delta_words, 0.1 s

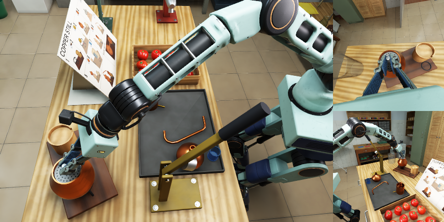R -225 587 233, -62 76 -22, -33 0 94, 11. Base. Camera 1597, 5 81 58, 100 -6 0

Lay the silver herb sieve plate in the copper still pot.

R right 1 down 7 near 1 tipaway 0 close 11 B500500500
